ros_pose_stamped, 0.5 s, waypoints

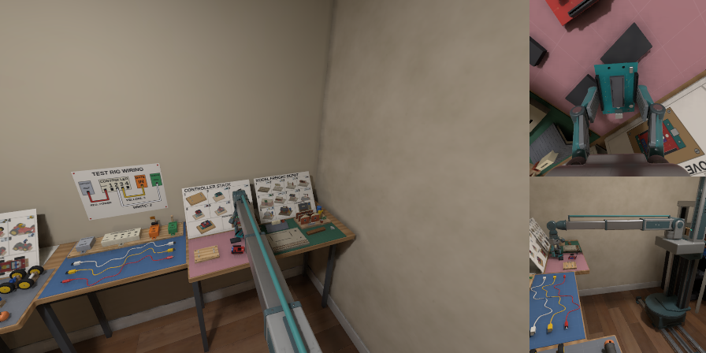R 1070 -89 835, -6 0 -100, 67 74 -4, 53. Base. Camera 42 138 1623, 87 -32 -38, -34 -94 0
pose: {position: {x: 1.0701, y: -0.0892, z: 0.8346}, orientation: {x: -0.361, y: -0.932, z: 0.009, w: 0.027}}
gripper: {position: 0.0532}
base: {forward: 0.0000, left: 0.0000, turn_left: 0.000}

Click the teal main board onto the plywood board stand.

pose: {position: {x: 1.0438, y: -0.0157, z: 0.8446}, orientation: {x: 0.014, y: -1.000, z: -0.012, w: 0.025}}
gripper: {position: 0.0400}
base: {forward: 0.0000, left: 0.0004, turn_left: 0.000}
